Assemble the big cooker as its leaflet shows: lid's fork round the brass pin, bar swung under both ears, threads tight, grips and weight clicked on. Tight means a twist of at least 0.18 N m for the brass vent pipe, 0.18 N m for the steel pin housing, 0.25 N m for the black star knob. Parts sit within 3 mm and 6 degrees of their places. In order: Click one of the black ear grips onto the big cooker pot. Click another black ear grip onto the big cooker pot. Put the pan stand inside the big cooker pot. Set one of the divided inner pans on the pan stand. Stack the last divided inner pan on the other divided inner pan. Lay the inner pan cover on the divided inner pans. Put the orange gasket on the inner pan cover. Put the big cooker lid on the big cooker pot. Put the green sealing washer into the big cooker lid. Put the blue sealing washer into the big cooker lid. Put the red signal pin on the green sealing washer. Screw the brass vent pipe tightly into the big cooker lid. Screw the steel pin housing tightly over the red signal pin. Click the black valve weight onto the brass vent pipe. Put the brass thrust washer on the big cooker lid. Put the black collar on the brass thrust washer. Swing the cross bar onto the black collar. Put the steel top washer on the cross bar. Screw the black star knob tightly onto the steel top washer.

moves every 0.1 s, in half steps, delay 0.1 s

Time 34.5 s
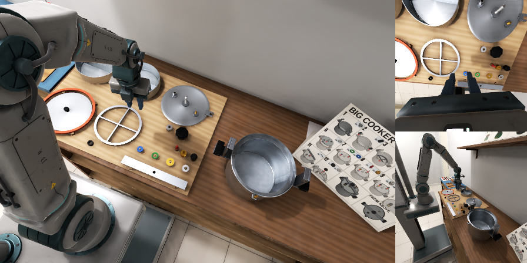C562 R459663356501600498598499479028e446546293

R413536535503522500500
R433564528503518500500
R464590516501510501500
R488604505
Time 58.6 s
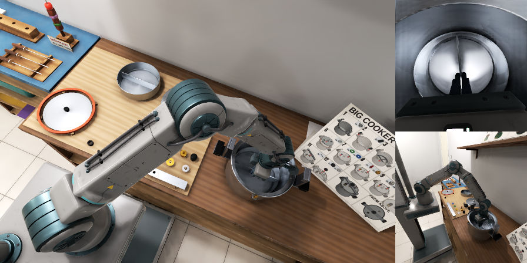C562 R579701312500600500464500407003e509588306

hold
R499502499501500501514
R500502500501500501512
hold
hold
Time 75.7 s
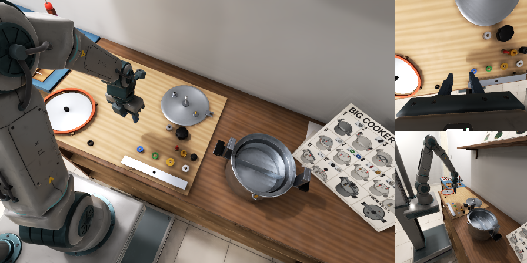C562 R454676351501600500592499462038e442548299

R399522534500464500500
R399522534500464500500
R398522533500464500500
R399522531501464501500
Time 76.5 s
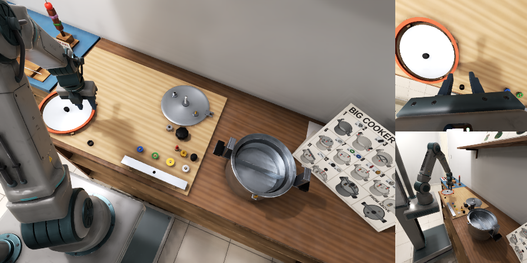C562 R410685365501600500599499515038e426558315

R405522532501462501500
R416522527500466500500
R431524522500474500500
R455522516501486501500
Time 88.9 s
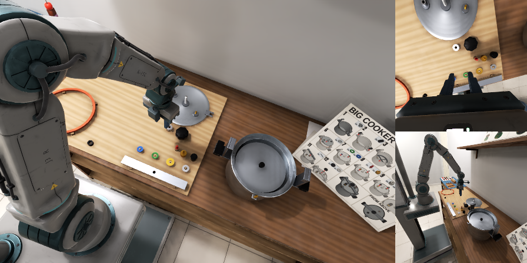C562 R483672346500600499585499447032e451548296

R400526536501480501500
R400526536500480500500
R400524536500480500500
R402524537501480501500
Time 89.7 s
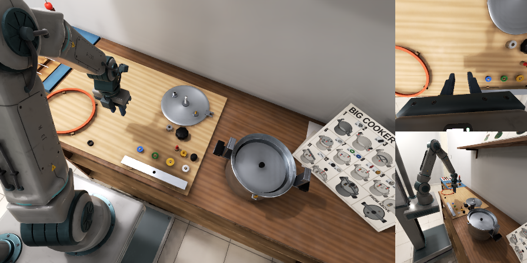C562 R440683361500600500596499473030e437553309

R400526536501480501500
R403526536501480501500
R415528531500480500500
R429528526500484500500
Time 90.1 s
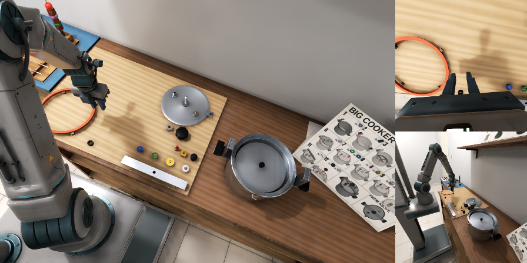C562 R420689368500600500599500488025e428559317

R451526517
R473520508501496501500
R490512504
hold
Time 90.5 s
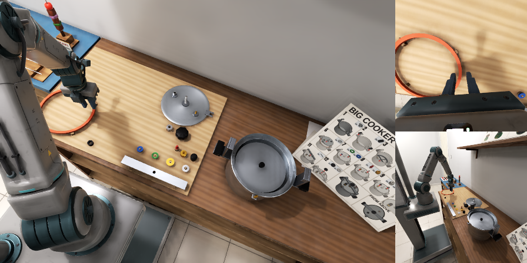C562 R413693370500600500600500492025e424563321

hold
hold
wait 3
R499514499
R497530497
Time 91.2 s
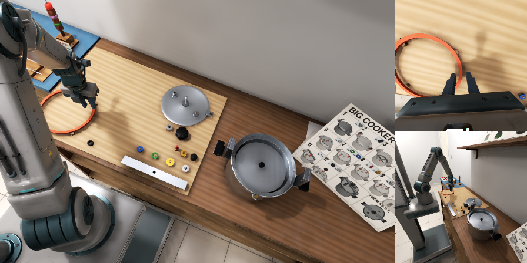C562 R413694370500600500600500492025e424563321

R497546497
R499548499
R500540500
R500526500
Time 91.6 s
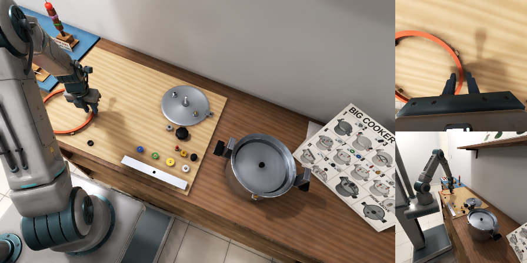C562 R412704370500600500600500492025e423569327

hold
hold
R500500500
R500500500500500500475
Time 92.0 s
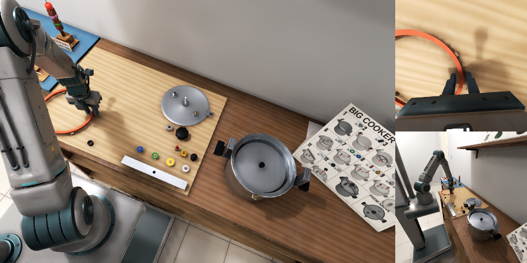C562 R412705370500600500600500492025e422569328

hold
hold
hold
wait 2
R500476500
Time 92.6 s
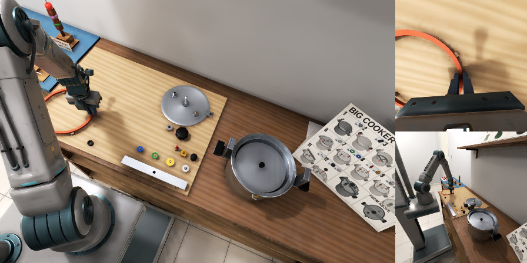C562 R412705370500600500600500492009e422569328

R506454497500502500500
R531448483500506500500
R560458468500512500500
R582464459501520501500
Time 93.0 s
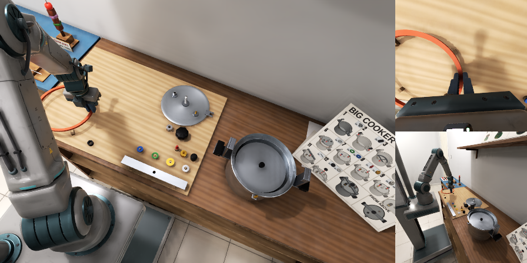C562 R416697368500600500599500489009e426562321

R590466454501524501500
R593466451500524503500
R593468451499522501500
R593468451500522500500
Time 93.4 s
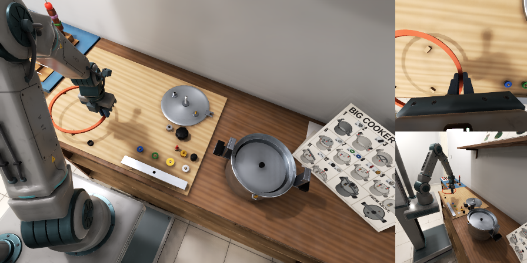C562 R435690358499600501596501473009e437554311

R592468453501522501500
R592468453501522501500
R593468451500524500500
R593468451500524500500
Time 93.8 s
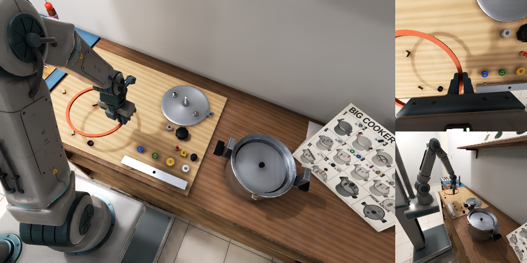C562 R455683348499600502591502458009e446549300

R592468453501522501500
R592468453501522501500
R592468453500522500500
R592468453500522500500
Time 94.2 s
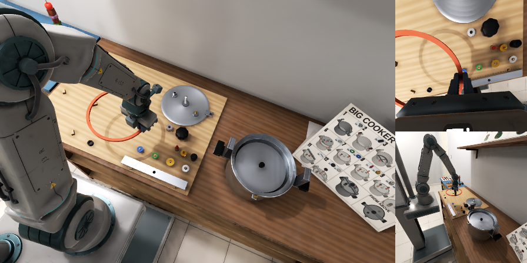C562 R475676338498600503582503443009e451546290

R595468453501522501500
R595468453501522501500
R593468454500524500500
R593468454500524500500
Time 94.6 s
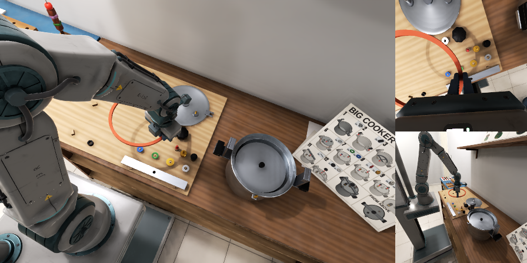C562 R495669328498600504572504431009e455544284

R592468453500522503500
R593468451501522501500
R595468453500522500500
R593468454500522500500
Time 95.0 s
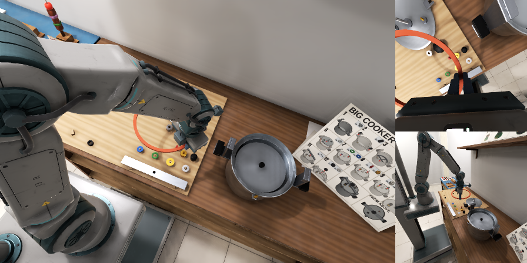C562 R515663318498600505559505420009e460545282

R593468454501522501500
R595468453501522501500
R593468451500522500500
R593470454500524500500
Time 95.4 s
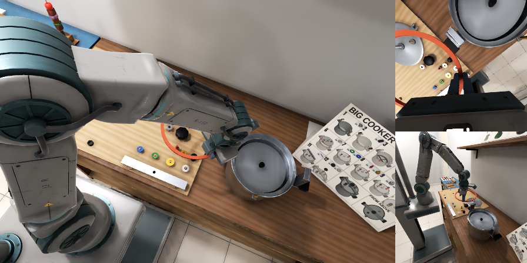C562 R535656308497600506546506411009e468547283

R595468453501524501500
R595468453503522500500e550522514
R593468451501522499500e553526511
R593468454500522500500
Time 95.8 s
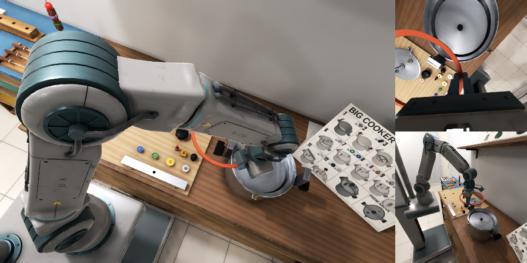C562 R554649298498600507530507405009e478552286

R595474453500524500500
R595494453501524501500
R586518455503524500500
R563556468501516499500
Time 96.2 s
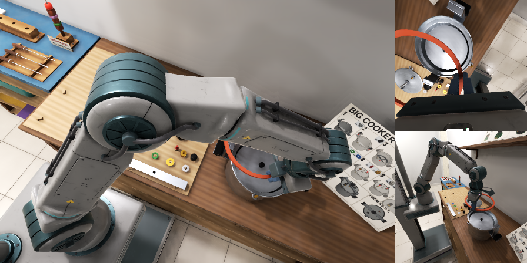C562 R574646288498600507513508401009e493561286

R536586481
R514594495
R503582500
R499558499500500500500
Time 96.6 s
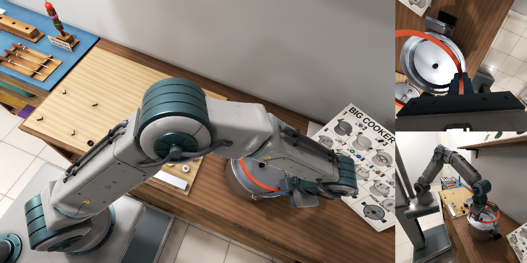C562 R581663285499600508508508401009e502569287

R497534500
R499516501
R499504501
hold
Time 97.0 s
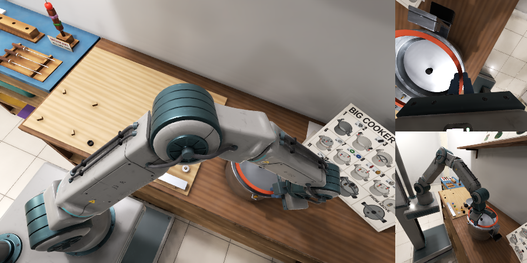C562 R581669285499600508508508401009e504570287

hold
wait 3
R500496500492500500500
R501494499482500498500
R500500500479500497500
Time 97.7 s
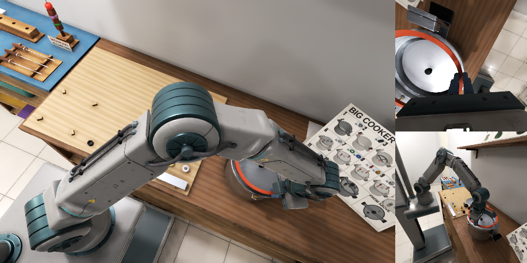C562 R581669285499600501508502400009e503570290

R500506500485500498500
R501514499492500500500
R501520499
R500520500
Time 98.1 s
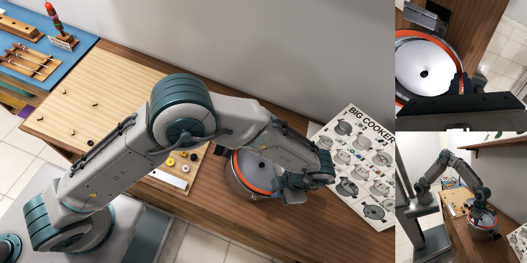C562 R581671285500600494508494401009e503572294

R499514501
hold
R500502500
hold
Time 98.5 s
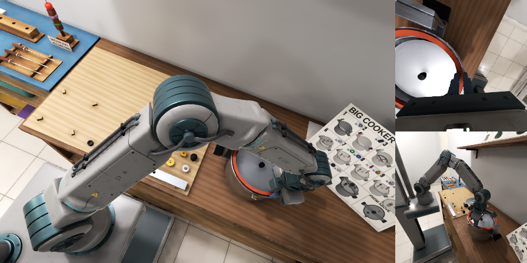C562 R581673285500600494508494401009e503573294

hold
R500500500500500500515
R500500500500500500509
hold
hold
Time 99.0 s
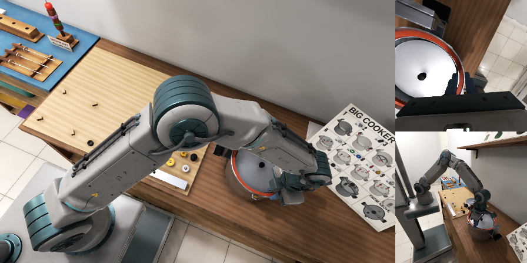C562 R581674285500600494508494401018e504573294

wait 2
R499474501
R496448504
R488428514
R482426527500494500503
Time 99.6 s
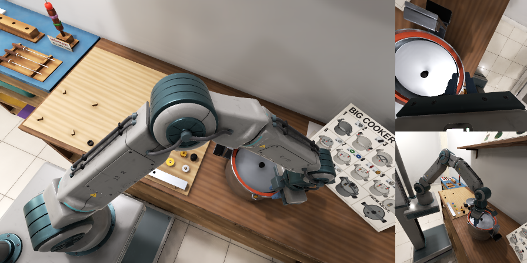C562 R581667285500600494508494401018e500569293

R468438551501468501500
R454458571501442501500
R444482585501430501500
R441498590501432501504
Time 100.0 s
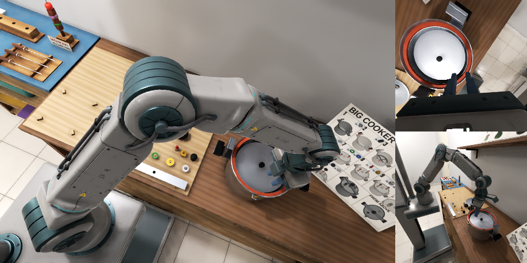C562 R573655297502600495536495407021e490562294

R438508593501434501500
R438510593501436501500
R438510593501436501500
R440510592501438501505
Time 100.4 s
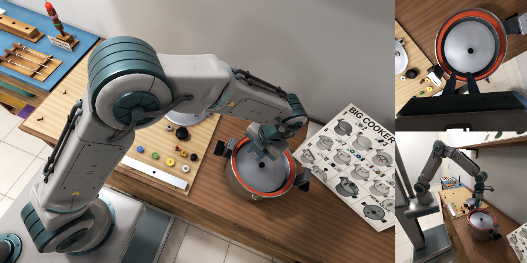C562 R560657316503600496575496434025e482558296

R440508592501438501500
R438508593501436501500
R438508593501436501500e478500523
R438510593501436501500
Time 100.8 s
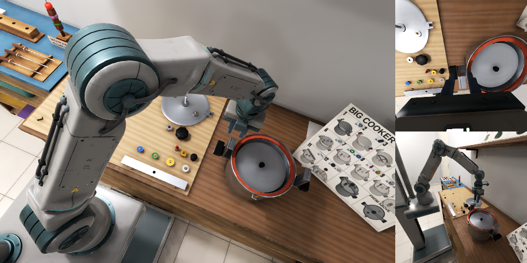C562 R547659336503600498597497475030e477557299

R438510593501436501500
R440510592500436503500
R439508590500438503500
R437508592500438503500
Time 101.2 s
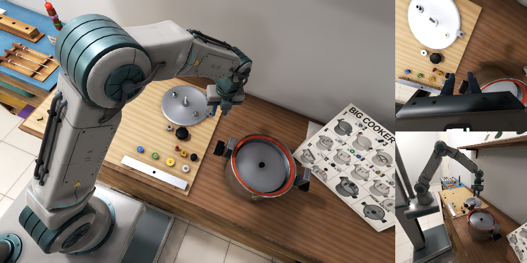C562 R534661355502600500598498521030e475559305

R438508593501436501500
R438510593500436500500
R440516592499434501500
R442524588500434503500
